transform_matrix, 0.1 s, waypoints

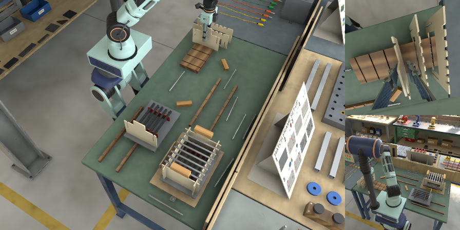R 298 439 93, 0 1 -100, 0 100 1, 28. Base. Camera 797 -844 1231, -28 50 -82, 87 49 0
matrix: -1.000 0.003 0.002 0.298 0.003 1.000 0.006 0.439 -0.002 0.006 -1.000 0.093; gripper: 0.028
base: 0.000 0.000 0.000

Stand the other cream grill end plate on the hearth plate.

matrix: -1.000 0.012 0.006 0.298 0.012 1.000 -0.003 0.439 -0.006 -0.003 -1.000 0.094; gripper: 0.000
